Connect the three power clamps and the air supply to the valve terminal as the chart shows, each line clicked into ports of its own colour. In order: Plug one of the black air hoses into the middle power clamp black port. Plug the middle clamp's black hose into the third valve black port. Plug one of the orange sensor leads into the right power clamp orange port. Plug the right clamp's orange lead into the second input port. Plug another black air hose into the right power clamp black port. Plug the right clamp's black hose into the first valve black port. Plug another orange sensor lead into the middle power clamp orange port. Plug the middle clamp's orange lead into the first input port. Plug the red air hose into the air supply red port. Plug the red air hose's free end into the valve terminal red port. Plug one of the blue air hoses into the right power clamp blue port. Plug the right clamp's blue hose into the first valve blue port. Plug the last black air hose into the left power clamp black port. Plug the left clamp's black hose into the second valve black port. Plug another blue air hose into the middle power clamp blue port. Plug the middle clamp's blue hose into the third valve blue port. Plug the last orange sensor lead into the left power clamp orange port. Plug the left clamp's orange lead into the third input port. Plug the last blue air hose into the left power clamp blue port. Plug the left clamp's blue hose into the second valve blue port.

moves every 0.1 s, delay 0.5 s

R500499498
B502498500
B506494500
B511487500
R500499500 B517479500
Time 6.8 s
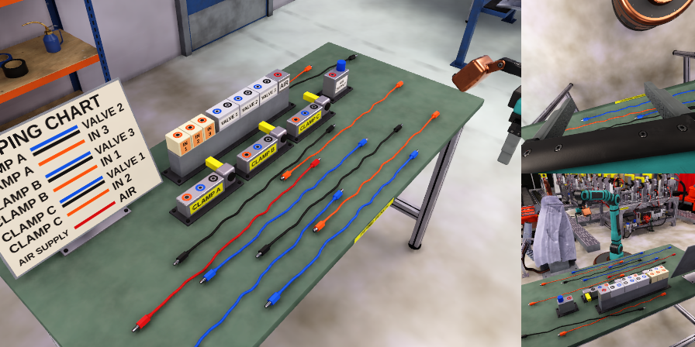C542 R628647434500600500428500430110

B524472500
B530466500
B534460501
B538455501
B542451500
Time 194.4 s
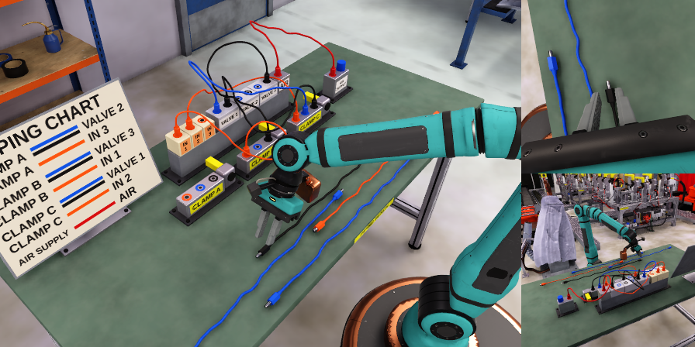C542 R500714428471590467425500566024

R501510500
R501506500
hold
hold
hold
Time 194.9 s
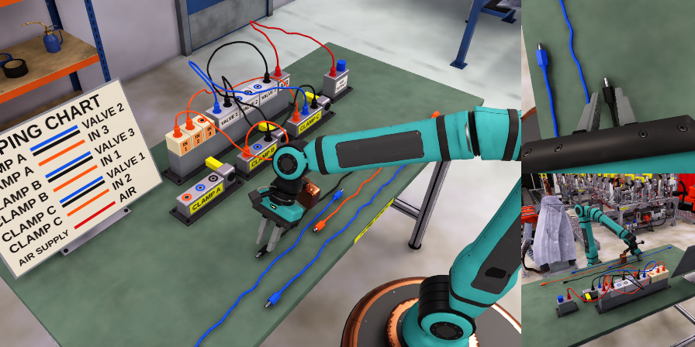C542 R500721429471590467425500566024

R501499500500500500476
hold
hold
hold
hold
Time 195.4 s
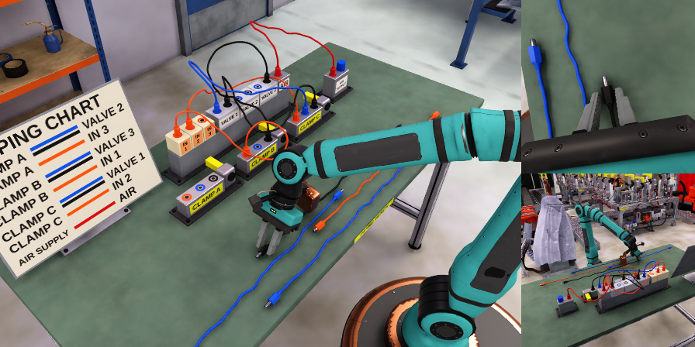C542 R500724429471590467425500566024

hold
R500492500501498500500
R499483502503496498500
R497473505506491496500
R496467509509487493500
R494470512512483492500
R493475514513482491500
R492482515514481492500
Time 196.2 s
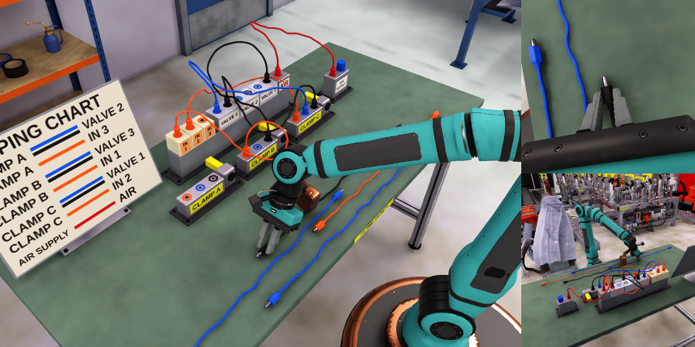C542 R500722429472590467424500565017

R492485516515481492500
R492487516516481493500
R492488517516481494500
R491489517516481495500
R491489518516481496500
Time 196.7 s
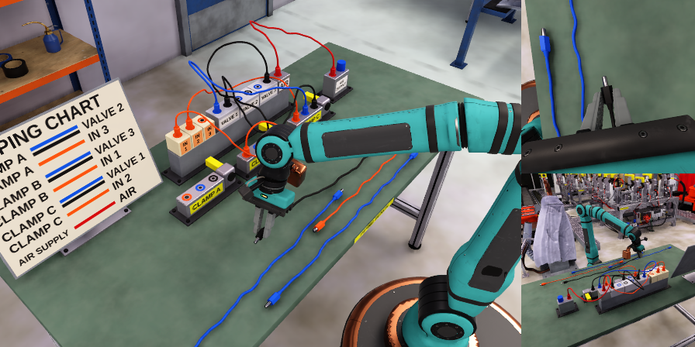C542 R497711434488597478412500547017

R491489517517481497500
R491489518517481498500
R491490518517480499500
R491489518517480500500
R492489518517481501500
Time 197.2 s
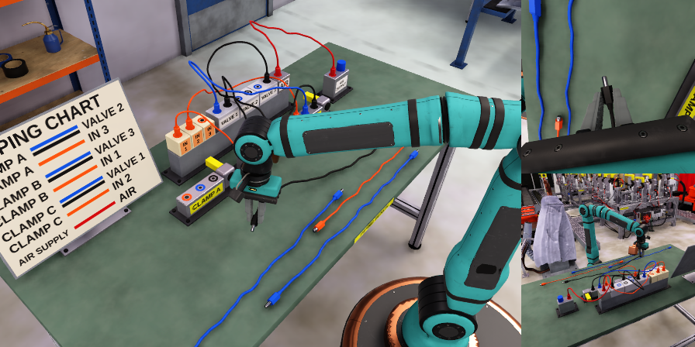C542 R493707441500600498402500521017

R492489517517481502500
R492489517517481503500
R492489518517481504500
R492489518517481505500
R492489518516481505500
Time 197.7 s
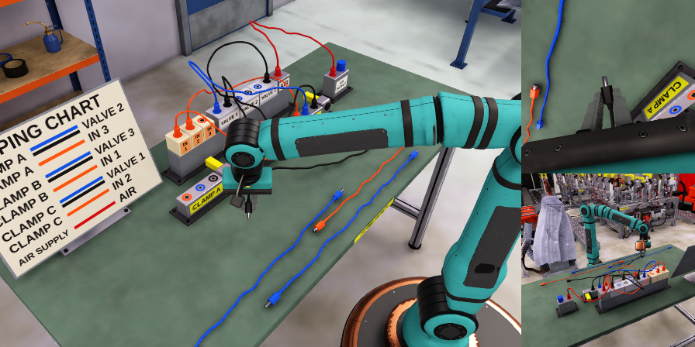C542 R489703448499598521400500494017

R491489518516481506500
R491489518515481507500
R491488518515480508500
R492489517515480509500
R492489517515481510500
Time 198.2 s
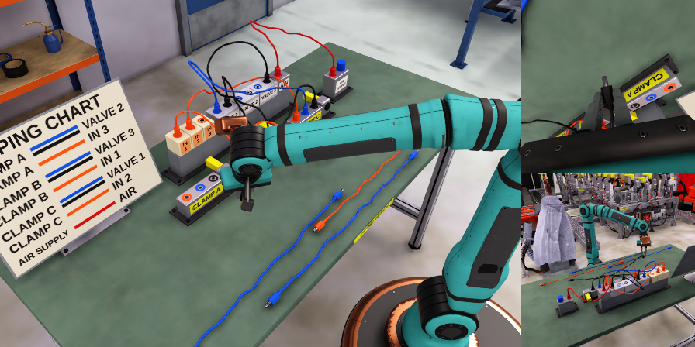C542 R485699455486590542405500468017

R492489517514481511500
R490490518514482512500
R489492520514483514500
R484497523516486516500
R479504526516489517500
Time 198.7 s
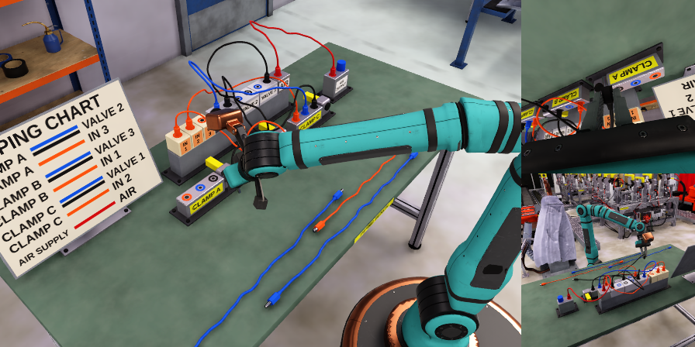C542 R481695462465577553417501444017

R472511528514493515500
R468516529511496513500
R472515525507498509500
R479512518
R490506510502500503500
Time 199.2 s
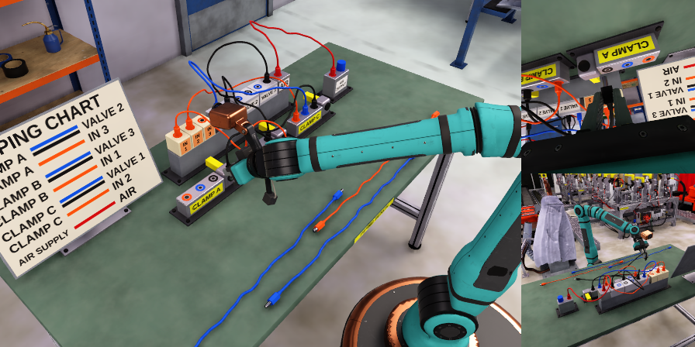C542 R476693471440557556432500427017

R496502504
hold
R501498500501500500500
hold
hold
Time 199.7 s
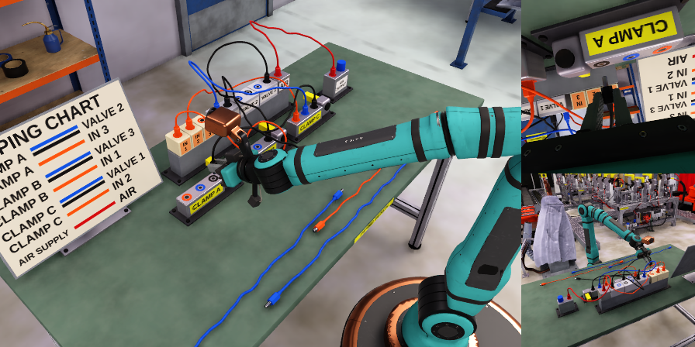C542 R465699480432543559434500424017

R501506500
R501512500
R501515500
R501512500
R502508500
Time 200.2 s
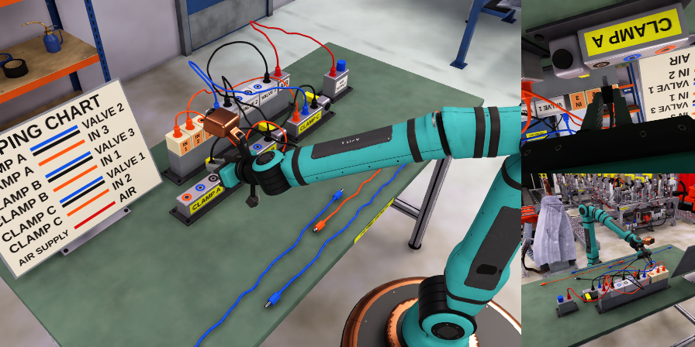C542 R465699480432542560434500425017

R502506500
hold
hold
R501500500
hold
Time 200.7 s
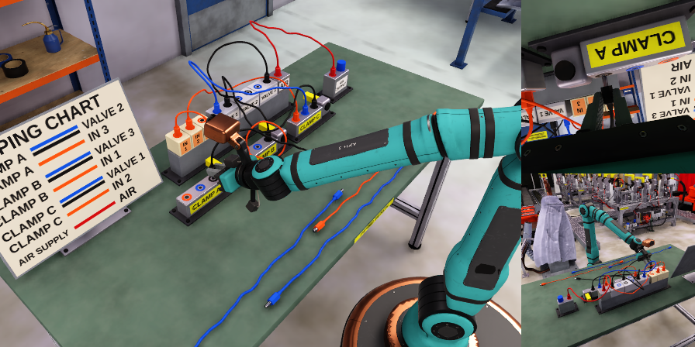C542 R465704480432542560434500425017

hold
R501505500
R501510500
R501513500
R501513500
hold
R501508500
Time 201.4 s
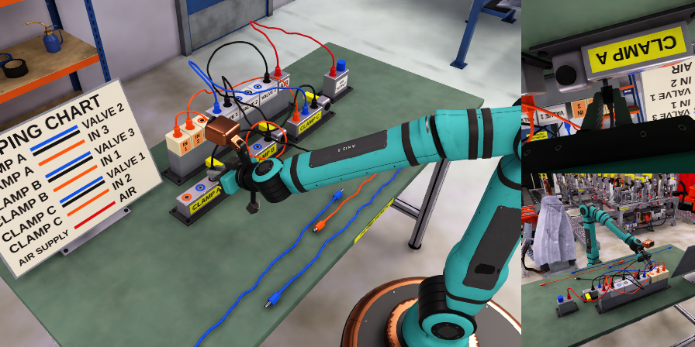C542 R465705480432542560434500425017

hold
hold
R501502500
R501498500
R501497500
